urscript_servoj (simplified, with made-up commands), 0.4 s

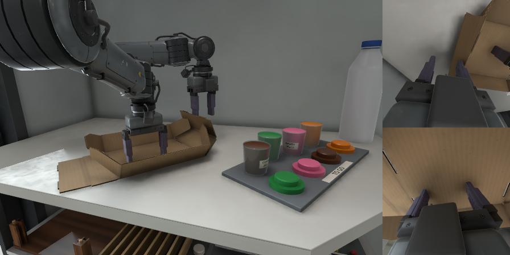R joints -5 11 -61 92 -9 -80 -27, 184 29 15, 0 1 -100, 99 13 0, 94. L joints 0 2 -28 96 17 -95 -71, 400 91 108, 1 0 -100, -99 -13 -1, 53. Torso joints 757. Base. Camera 70 -589 265, 37 89 -27, 92 -39 -3
right: servoj([-0.0811, 0.1985, -1.0692, 1.6141, -0.1572, -1.3937, -0.4713])
right: rq_move(0)
left: servoj([0.0082, 0.0280, -0.4933, 1.6693, 0.2930, -1.6596, -1.2339])
left: rq_move(111)
set_torso([0.757])
set_base([0.000, 0.000, 0.0000])

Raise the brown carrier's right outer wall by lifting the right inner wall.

right: servoj([-0.0746, 0.2049, -1.0778, 1.5880, -0.1513, -1.3695, -0.4688])
left: servoj([-0.1255, 0.1200, -0.6066, 1.8231, 0.3173, -1.6558, -1.1366])
left: rq_move(110)
set_torso([0.756])
set_base([0.000, 0.000, -0.0003])
